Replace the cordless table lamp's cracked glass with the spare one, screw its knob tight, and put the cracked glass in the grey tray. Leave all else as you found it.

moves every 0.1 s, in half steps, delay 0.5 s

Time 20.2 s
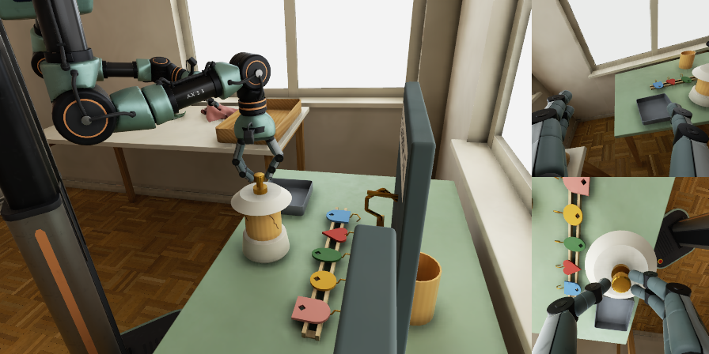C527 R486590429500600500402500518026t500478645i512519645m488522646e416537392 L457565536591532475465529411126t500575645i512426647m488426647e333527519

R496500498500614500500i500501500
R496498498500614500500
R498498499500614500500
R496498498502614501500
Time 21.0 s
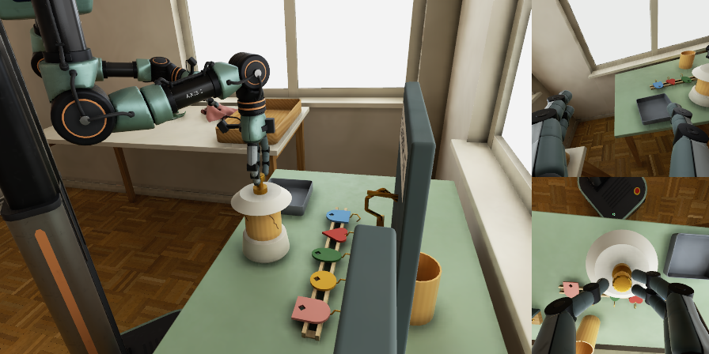C527 R485590429500600500527500596031t500476645i512523646m488523646e415537392 L457565536591532475465529411126t500575645i512426647m488426647e333527519

R498498499500616500500
R498498499500614500500
R500498500500614500500
R500498500500616500500
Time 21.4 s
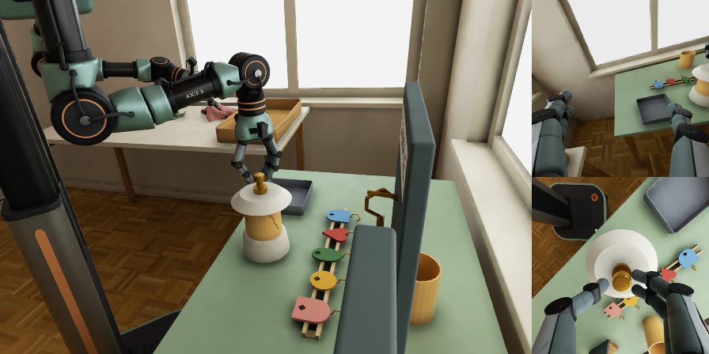C527 R485590429500600500589500546031t500476645i512523646m488523646e415537392 L457565536591532475465529411126t500575645i512426647m488426647e333527519

R500500500500616500500
R500500500500614500500
R500498500500616500500
R501498498500614500500
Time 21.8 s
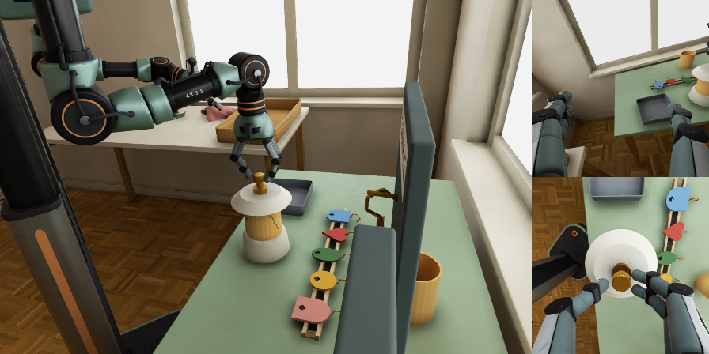C527 R485590429500600500594500465031t500476645i512523646m488523646e415537392 L457565536591532475465529411126t500575645i512426647m488426647e333527519

R499498497500616500500
R499498497500616500500t500503500i500497500m500497500
R499498497500616500500t500511500i500489500m500489500
R501500498500606500500t500503500i500498500m500498500
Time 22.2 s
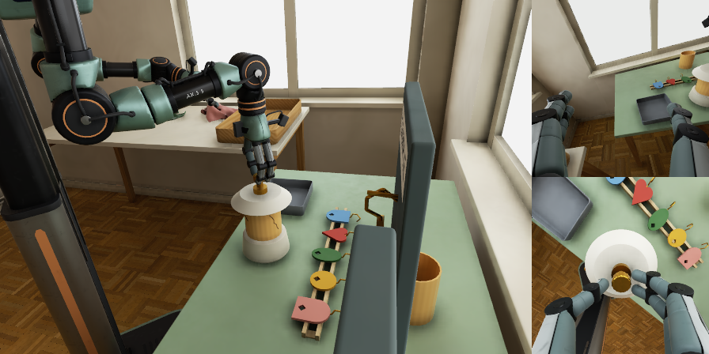C527 R485590430500600500537500407031t500476645i512523646m488523646e415537393 L457565536591532475465529411126t500575645i512426647m488426647e333527519

R501500498500566500500t500501500i500498500m500499500
R499498497498516499500t500503499i500498500m500499500
R497498496500456500500t500510497i500493498m500493498
R496498498500412500500t500516494i500488496m500488496
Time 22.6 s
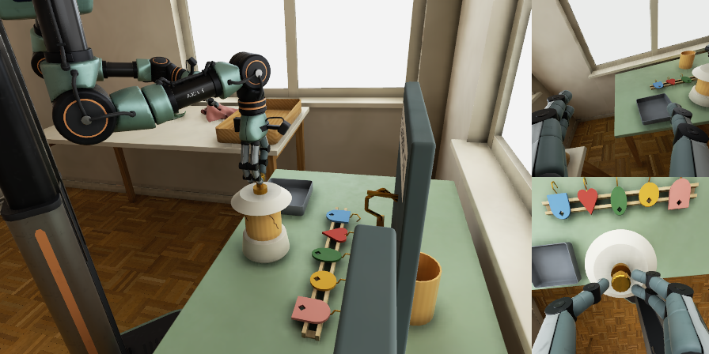C527 R486590430500600500455500411028t500477645i512522646m488522646e415537393 L457565536591532475465529411126t500575645i512426647m488426647e333527519

R496500498500390500500t500516494i500488496m500488496
R496498498500384500500
R496498498500384500500t500515494
R496498498500384500500
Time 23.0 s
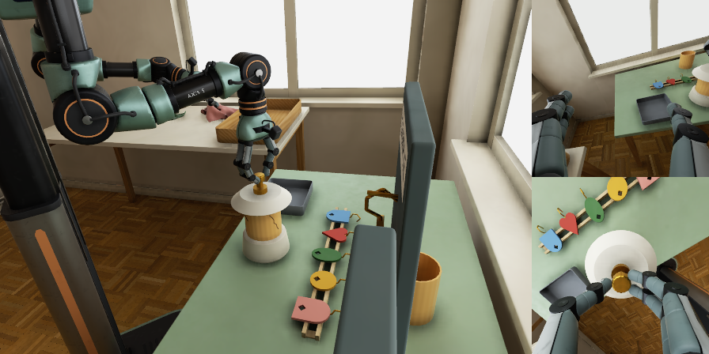C527 R486590430500600500428500431021t500481645i512518647m488518646e416537393 L457565536591532475465529411126t500575645i512426647m488426647e333527519

R496498495500384500500
R496498495500386500500
R497498496500384500500
R497498496500386500500
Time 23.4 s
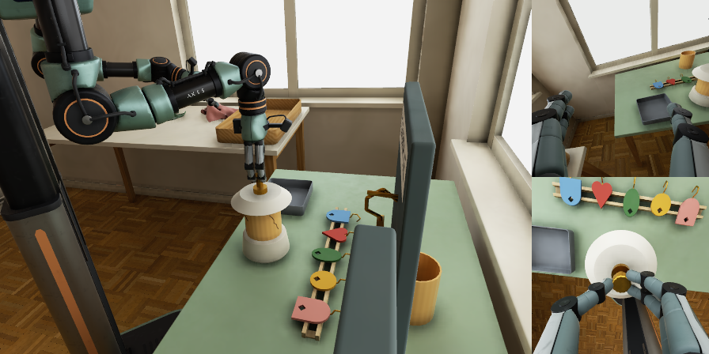C527 R486590430500600500497500400017t500482645i512516646m488516646e415537393 L457565536591532475465529411126t500575645i512426647m488426647e333527519

R498500495500384500500
R498500495500384500500
R498498495500384500500
R498500495500386500500
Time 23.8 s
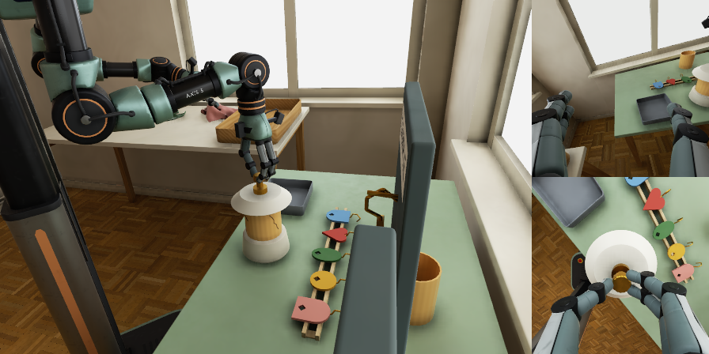C527 R485590430500600500572500431017t500483645i512516646m488517646e415537393 L457565536591532475465529411126t500575645i512426647m488426647e333527519

R500500496500386500500
R500498496500386500500
R500500496500384500500
R500500496500382500500
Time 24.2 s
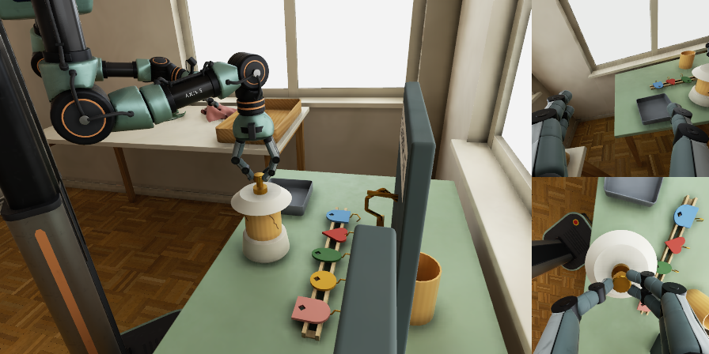C527 R485590429500600500600500508017t500483645i512516646m488517646e415537393 L457565536591532475465529411126t500575645i512426647m488426647e333527519

R502500496499382502500
R502500496499384502500
R501500498500388500500
R501500498500386500500
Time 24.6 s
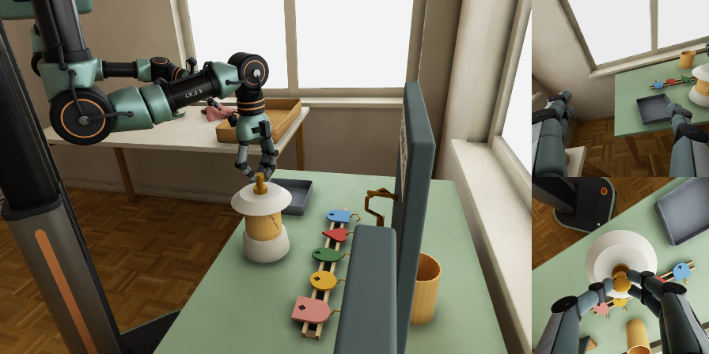C527 R485590429501600500562500578017t500483645i512516646m488517646e415537392 L457565536591532475465529411126t500575645i512426647m488426647e333527519

R501500498500384500500
R501500498500384500500
R500500500500382500500
R498500499500384500500
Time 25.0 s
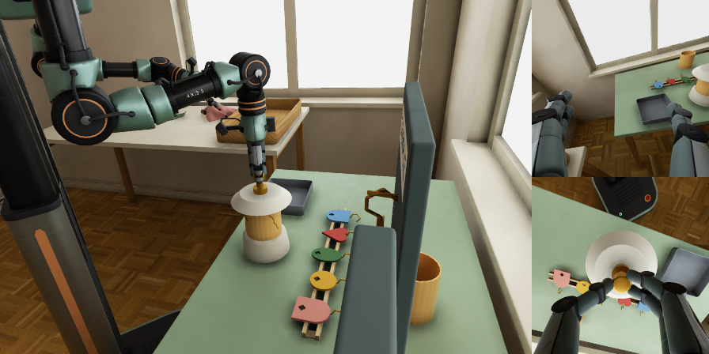C527 R485590429500600500483500599017t500483645i512516646m488517646e416537392 L457565536591532475465529411126t500575645i512426647m488426647e333527519

R498500499500386500500
R498500499500392500500
R498500499500430500500
R498500499501472498500
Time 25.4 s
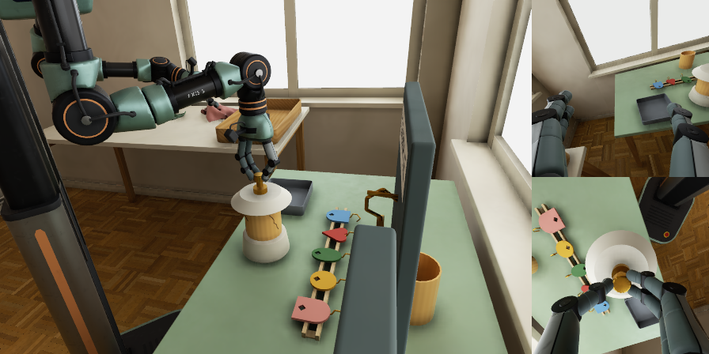C527 R486590429500600500416500554017t500483645i512516646m488517646e416537392 L457565536591532475465529411126t500575645i512426647m488426647e333527519

hold
hold
Rt500511496i500492497m500491497
R497500496500502500500t500504499i500497499m500497499
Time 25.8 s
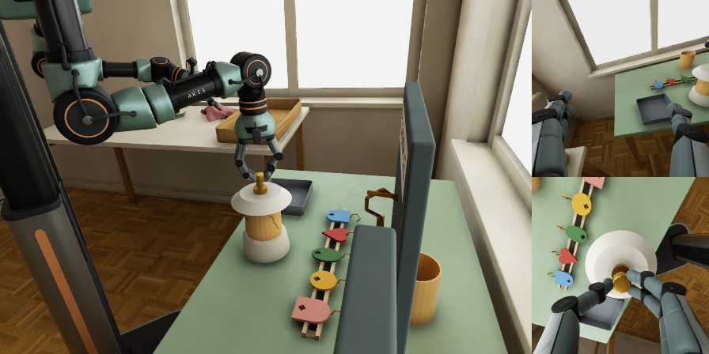C527 R486590429500600500402500480017t500483645i512516646m488517646e416537392 L457565536591532475465529411126t500575645i512426647m488426647e333527519

Rt500499500i500501500m500501500
R497498496500510500500t500498500i500502500m500502500
R498498495500548500500t500497500i500504500m500504500
R498500495500590500500t500496500i500505500m500505500
R498500495500610500500t500496500i500505500
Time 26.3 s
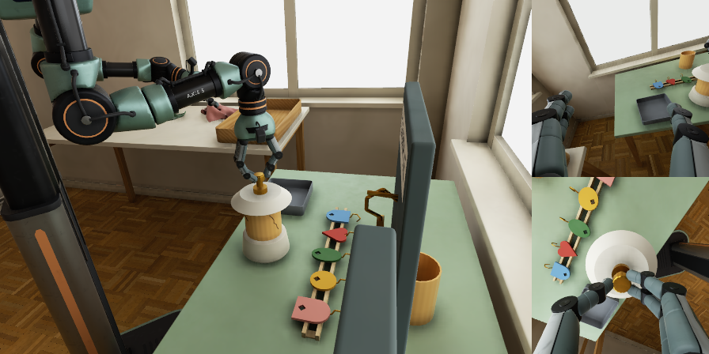C527 R486590429500600500403500475017t500483645i512516646m488517646e416537392 L457565536591532475465529411126t500575645i512426647m488426647e333527519

R499498497500614500500
R499498497500616500500
R498498499501614498500m500501500
R496498498501614498500
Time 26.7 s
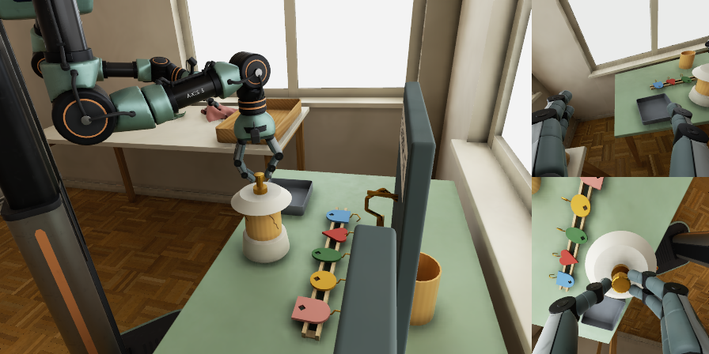C527 R486590429500600500400500498023t500479645i512519646m488520646e415537392 L457565536591532475465529411126t500575645i512426647m488426647e333527519

R496498498500614500500
R496498498502616501500
R496498498500614500500
R497498496500616500500
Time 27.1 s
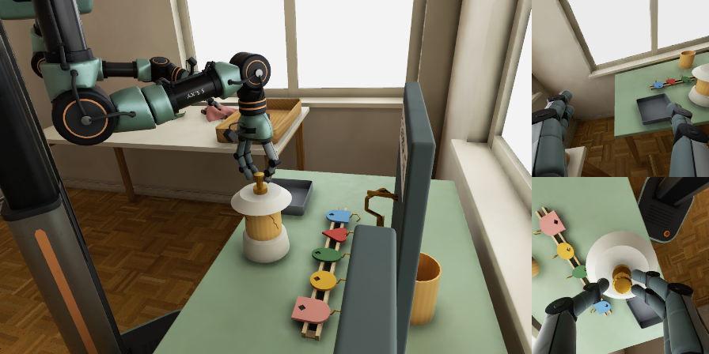C527 R486590429500600500431500573030t500476646i512523646m488523646e416537392 L457565536591532475465529411126t500575645i512426647m488426647e333527519

R498498499500614500500
R498500499501614498500
R497500501501616498500
R496498498500616500500
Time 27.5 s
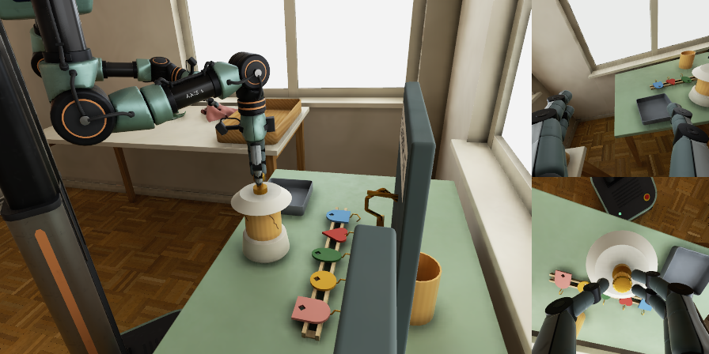C527 R485590429500600500507500600030t500476646i512523646m488523646e415537392 L457565536591532475465529411126t500575645i512426647m488426647e333527519

R498498499500614500500
R500498500500614500500
R499500502500616500500
R498498499501616498500
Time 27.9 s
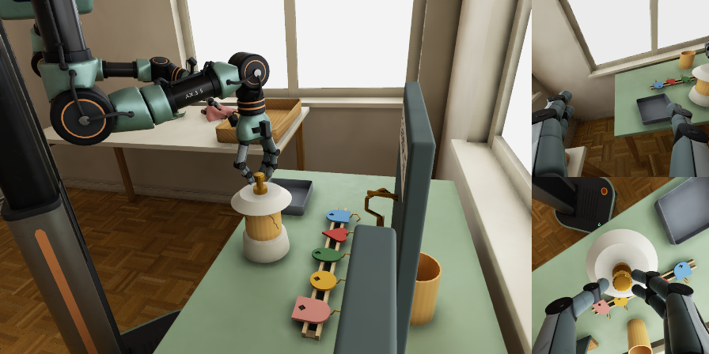C527 R485590429500600500578500562030t500476646i512523646m488523646e415537392 L457565536591532475465529411126t500575645i512426647m488426647e333527519

R498498499501616498500
R498498499500614500500
R500500500500616500500
R501500498500616500500
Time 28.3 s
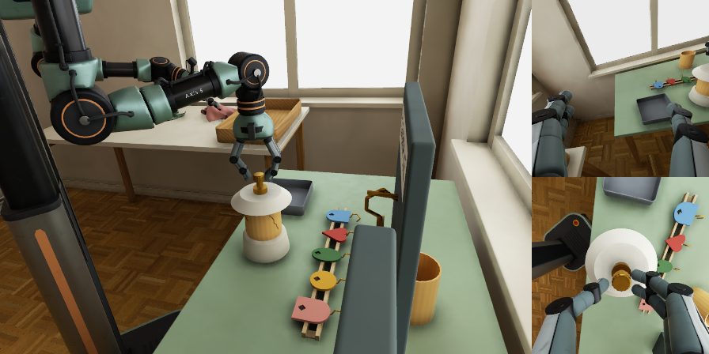C527 R485590429500600500599500485030t500476646i512523646m488523646e415537392 L457565536591532475465529411126t500575645i512426647m488426647e333527519

R501498498500614500500
R501498498500616500500
R501498498501616498500t500504500i500497500m500497500
R499498497501616498500t500511500i500489500m500489500
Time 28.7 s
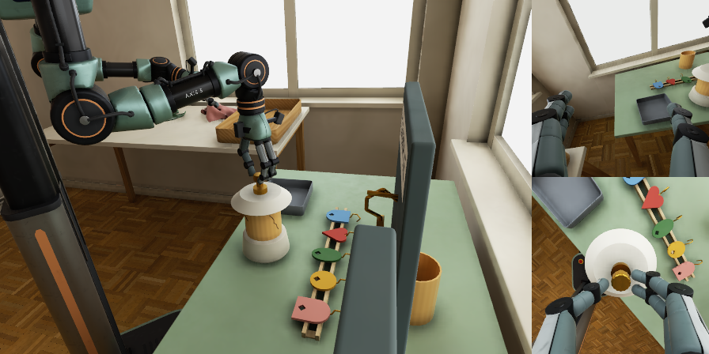C527 R485590429500600500555500416030t500476646i512523646m488523646e415537393 L457565536591532475465529411126t500575645i512426647m488426647e333527519

R499498497500606500500t500504499i500498500m500498500
R499500497500568500500t500500499i500498500m500498500
R500500496500518500500t500498499i500500501m500495500
R497498496500458500500t500499500i500500501m500495500
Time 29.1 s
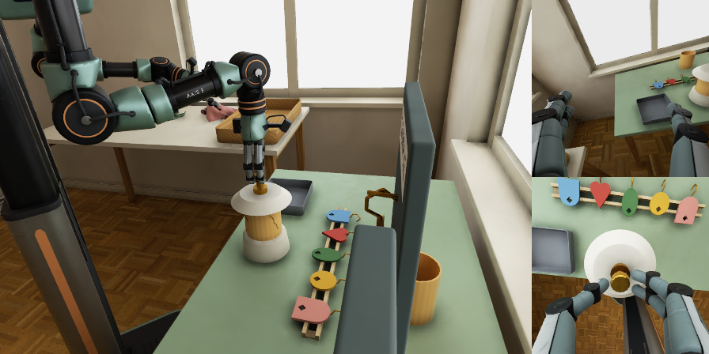C527 R485590429500600500475500403030t500476646i512523646m488523646e415537393 L457565536591532475465529411126t500575645i512426647m488426647e333527519

R496498498500410500500i500501500
R498498499500388500500t500504499i500497498m500498499
R498500499500384500500t500509497i500493497m500496498
R498500499500384500500t500514495i500489497m500493497
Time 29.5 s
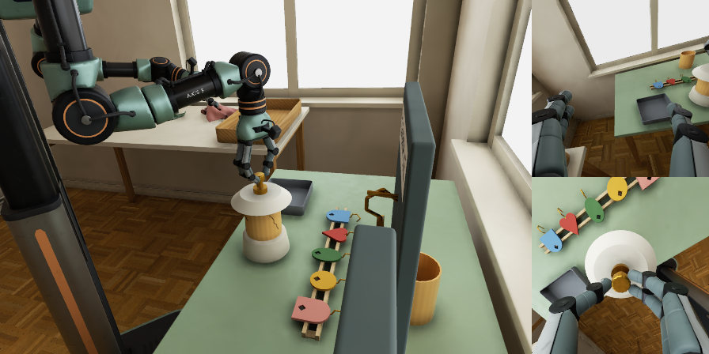C527 R486590429500600500424500434022t500479645i512518646m488519646e415537392 L457565536591532475465529411126t500575645i512426647m488426647e333527519

R496498498500384500500t500515494i500489496m500490495
R497498496500384500500m500490496
R497498496500384500500t500515495i500489496m500489496
R496498495500386500500
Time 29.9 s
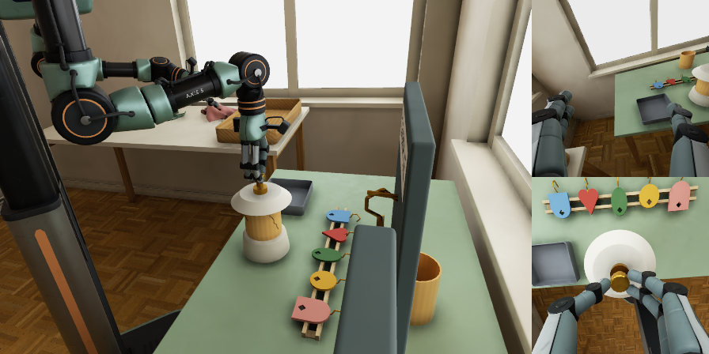C527 R485590429500600500477500403020t500479645i512517646m488515647e415537392 L457565536591532475465529411126t500575645i512426647m488426647e333527519

R496498495500386500500
R496498495500384500500
R496498495500386500500
R496500494499386502500
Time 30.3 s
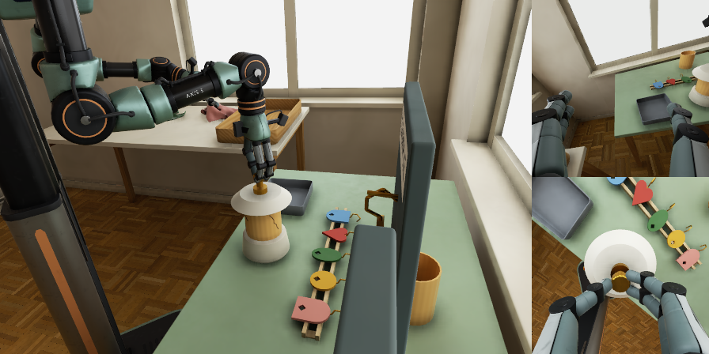C527 R485590429500600500557500418017t500481645i512515646m488515646e415537393 L457565536591532475465529411126t500575645i512426647m488426647e333527519

R498500495499384502500
R498500495500386500500
R498500495500384500500
R498500495500386500500
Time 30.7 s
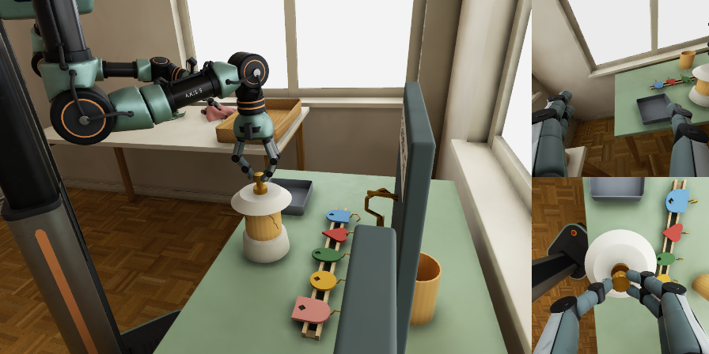C527 R485590429501600500599499486017t500482645i512516646m488515646e414537392 L457565536591532475465529411126t500575645i512426647m488426647e333527519

R498500495499386502500
R498500495499386502500
R498500495500386500500
R498500495500386500500
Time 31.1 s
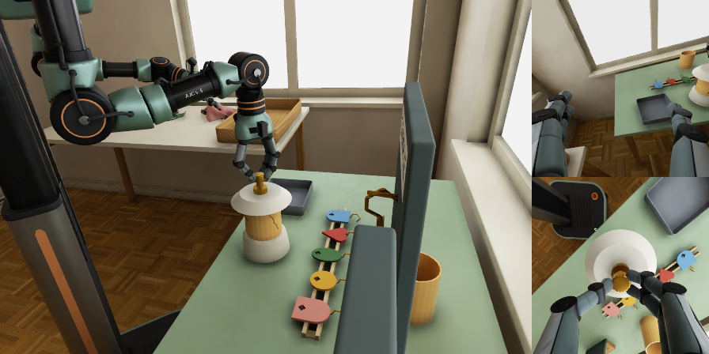C527 R485590429501600500576499565017t500482645i512516646m488515646e415537392 L457565536591532475465529411126t500575645i512426647m488426647e333527519

R498500495498384499500
R498500495498384499500
R498500495500384500500
R498500495500386500500
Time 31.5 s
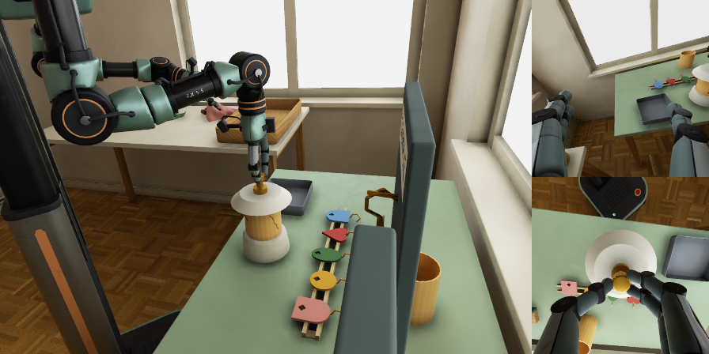C527 R486590429500600500505500600017t500482645i512516646m488515646e415537392 L457565536591532475465529411126t500575645i512426647m488426647e333527519

R498500495498386499500
R497500496498384499500
R497500496498392499500
R498500495500432500500
